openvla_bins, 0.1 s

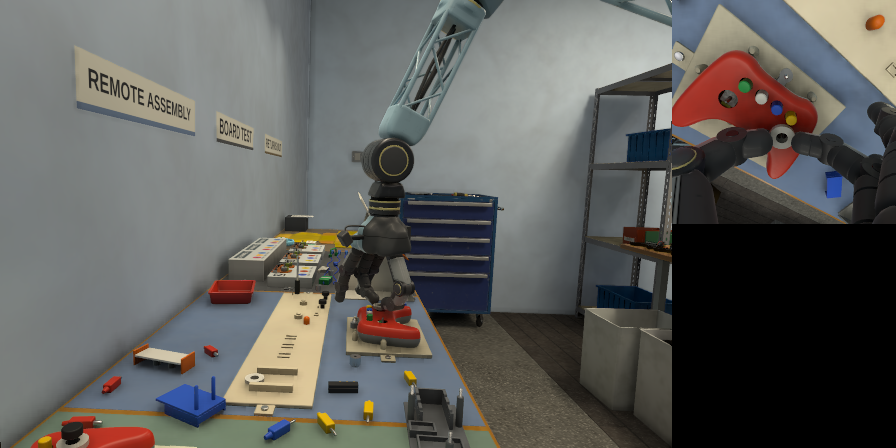R 84 156 855, -4 99 14, -53 -14 84, 17, tips 0 -23 158, 30 94 176, 0 17 160, -30 107 171. Camera 1103, 3 -99 -11

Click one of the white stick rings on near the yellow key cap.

128 129 128 128 128 128 4 128 128 128 128 128 128 128 128 128 128 128 128
